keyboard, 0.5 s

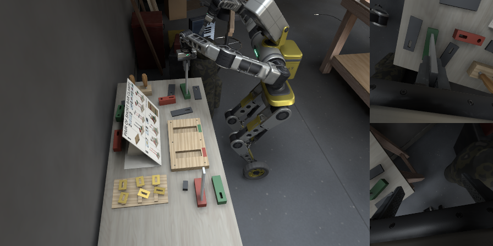R 119 801 1606, -40 91 13, 31 0 95, 110. L 3 878 1259, 0 100 0, -97 0 -24, 9. Base. Camera 1102, 0 74 68, 100 1 0

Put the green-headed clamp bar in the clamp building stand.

L> d6 r27 w4 e6 x9
